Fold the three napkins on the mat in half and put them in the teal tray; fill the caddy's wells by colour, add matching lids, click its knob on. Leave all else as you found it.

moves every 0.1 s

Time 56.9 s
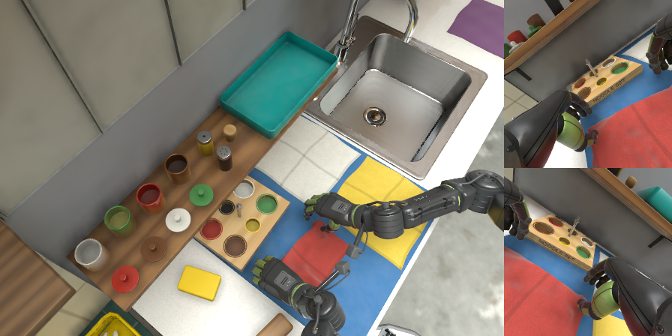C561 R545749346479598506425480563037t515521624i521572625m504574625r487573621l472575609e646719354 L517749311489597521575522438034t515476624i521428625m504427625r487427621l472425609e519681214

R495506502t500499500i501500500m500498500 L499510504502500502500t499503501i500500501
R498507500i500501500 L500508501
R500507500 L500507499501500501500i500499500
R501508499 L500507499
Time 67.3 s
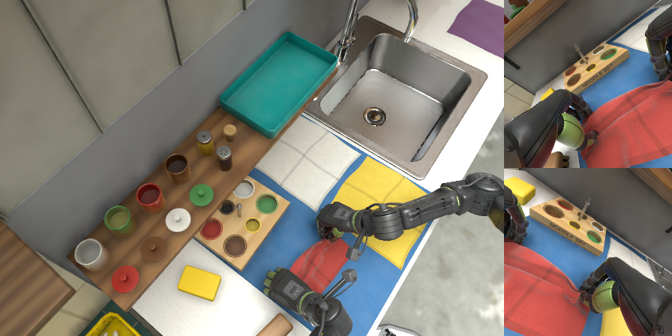C561 R552756340492599493424498564000t515535624i522548625m505549626r487547622l472549610e646721353 L525756305499599514576510436031t515476625i521430625m504430625r487431622l472427610e519683214

L501502499499500499500t500496500i500505500m500504500r500506500
Lt500495500i500505500m500504500r501506500l500505500
L499502500i500505500m500504500r500506500
L499502500t500495500i500505500m500504500r500506500l500505499
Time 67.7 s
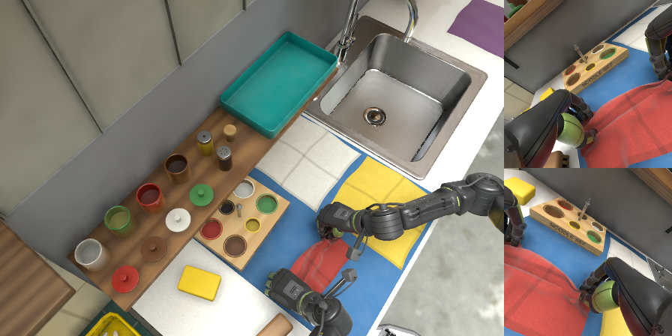C561 R552756340492599493424498564000t515535624i522548625m505549626r487547622l472549610e646721353 L525756305500599514576509436023t515473625i521436625m504434625r488437622l472432610e519683214

Lt500494500i500505500m500504500r500506500l500506499
Lt500494500i500505500m500504500r500506500l500506500
Lt500494499i500505500m500504500r500506500
Lt500493499i500506500m500504500r500506500l500505500
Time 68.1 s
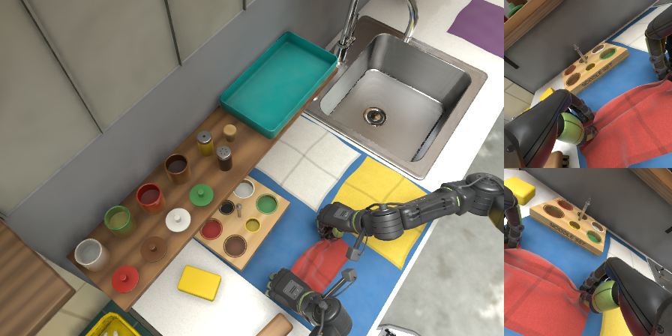C561 R552756340492599493424498564000t515535624i522548625m505549626r487547622l472549610e646721353 L525756305500599514576509436011t515468625i521443626m504440625r487446622l472439609e519683214

Lt500493499i500506499m500505500r500506499l500506500
Lt500495500i500506500m500505500r500506499l500505500
Lt500495500i500506500m500505500l501505500
Lt500495500i500506499m500505500l501506500
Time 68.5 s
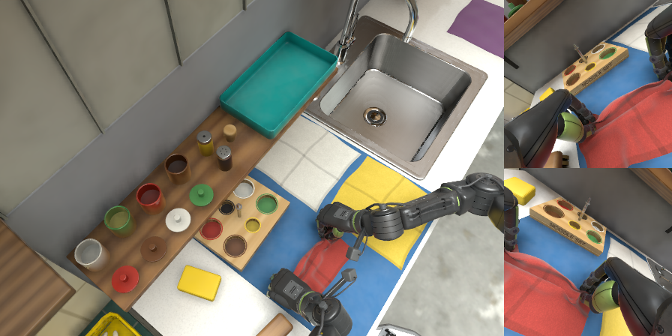C561 R552756340492599493424498564000t515535624i522548625m505549626r487547622l472549610e646721353 L525756305500599514576509436002t515463625i521448626m504445625r487452621l472445609e519683214

Lt500494499i500505498m500505500l500505500
Lt500497499m500505500l500504500
Lt500498499m500505499
Lt501490497i499505498m500501498
Lt502482494i499509497m500502498
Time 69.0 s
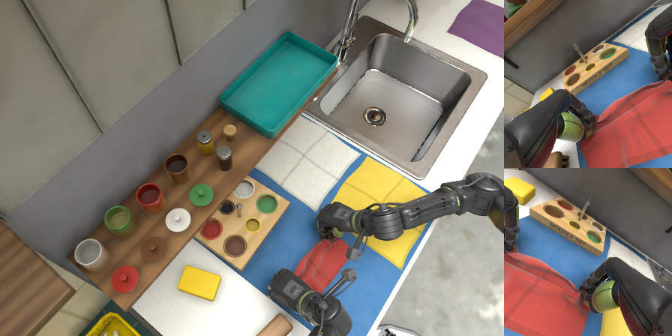C561 R552756340492599493424498564000t515535624i522548625m505549626r487547622l472549610e646721353 L525756305500599514576509436000t515463625i521450625m504450625r487453621l472451609e519683214

Lt502476491i498512495m500504497
hold
hold
hold
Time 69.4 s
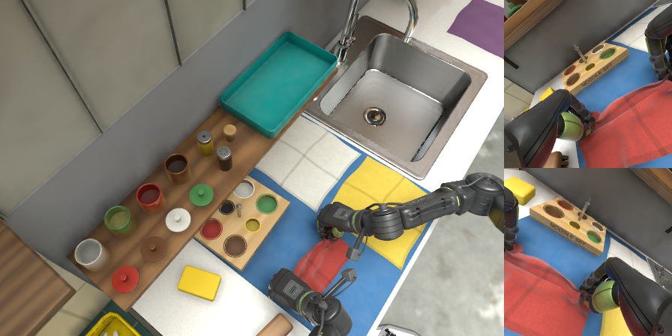C561 R552756340492599493424498564000t515535624i522548625m505549626r487547622l472549610e646721353 L525756305500599514576509436000t514460624i519448626m504449625r487453621l472451609e519683214

hold
R501502498 L500498499
R501499498 L500496499
R501495498 L500491499
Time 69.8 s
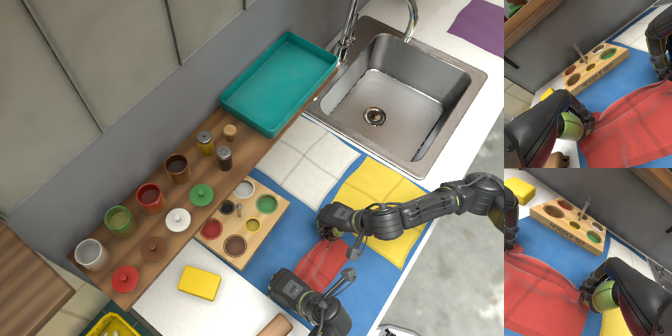C561 R552755340492599493424499564000t515535624i522548625m505549626r487547622l472549610e646720353 L525756305500599513576509436000t514460624i519448626m504449625r487453621l472451609e519683214

R502490498 L501487498
R502486498t502518494i497489496m499494497 L502485498e500489499
R502484499t501512497i498492497m499496498 L502484499e500489499
R502483500t501509497i499492497 L501483500e500489498
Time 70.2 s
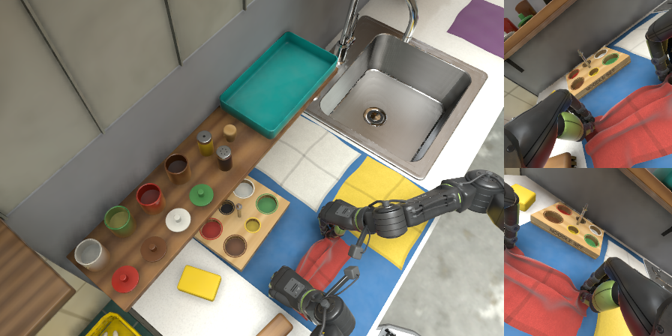C561 R552750339492599493424499564000t514536625i521549625m504548626r487547622l472549610e645719354 L525749305500599514576509436000t514460624i519448626m504449625r487453621l472451609e519679213

R501481500501500501500t502510497e497490505 L501482499501500501500
R501476499502499502500t501511497 L501477499501499502500
R501474499503499503500 L500474499502499502500
R502473500503499504500 L501472499502499503500
